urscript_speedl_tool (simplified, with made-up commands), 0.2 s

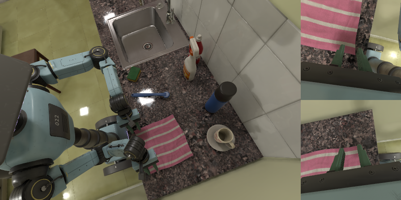R -87 774 -77, 25 84 -48, -91 3 -41, 32. L -178 775 122, 19 87 -46, -94 2 -35, 32. Camera 1744, -12 93 35, 99 12 0

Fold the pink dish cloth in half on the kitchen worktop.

right: speedl(in_tool([-0.040, 0.068, 0.090, -0.13, -0.22, 0.02]), a=5)
right: rq_move(180)
left: speedl(in_tool([0.010, 0.035, 0.112, 0.02, 0.01, -0.10]), a=5)
left: rq_move(182)
